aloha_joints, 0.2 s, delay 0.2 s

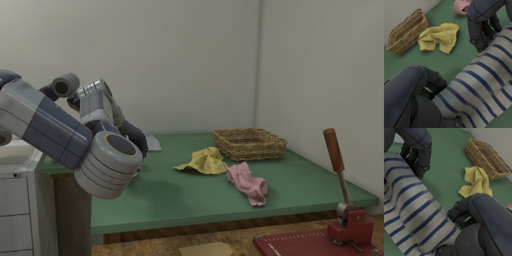R joints 33 59 -84 109 33 -76 53, 467 -17 70, 1 9 -100, 94 33 4, 26, tips 15 28 124, 21 72 126, 4 66 124, -12 63 122, -28 65 109. L joints 51 42 -73 113 36 -80 23, 471 116 71, 0 -9 -100, -94 35 -4, 35, tips 17 -24 124, 20 -76 125, 4 -71 125, -13 -68 122, -28 -70 109. Torso joints 525. Base. Camera 67 -939 385, 55 81 -21, 83 -56 2
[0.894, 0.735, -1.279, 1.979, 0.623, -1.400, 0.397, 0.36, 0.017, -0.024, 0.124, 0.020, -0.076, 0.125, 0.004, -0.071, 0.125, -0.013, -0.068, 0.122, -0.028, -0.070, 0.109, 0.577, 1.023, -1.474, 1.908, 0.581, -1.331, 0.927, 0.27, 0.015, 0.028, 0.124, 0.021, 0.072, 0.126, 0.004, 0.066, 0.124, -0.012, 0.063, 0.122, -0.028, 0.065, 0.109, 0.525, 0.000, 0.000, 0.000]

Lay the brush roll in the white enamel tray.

[0.896, 0.735, -1.279, 1.979, 0.628, -1.398, 0.391, 0.21, 0.016, -0.038, 0.121, 0.021, -0.064, 0.123, 0.004, -0.067, 0.124, -0.013, -0.068, 0.122, -0.028, -0.069, 0.109, 0.577, 1.023, -1.474, 1.907, 0.583, -1.328, 0.924, 0.12, 0.016, 0.042, 0.120, 0.021, 0.060, 0.123, 0.004, 0.064, 0.124, -0.012, 0.064, 0.122, -0.028, 0.065, 0.109, 0.525, 0.000, 0.000, 0.028]
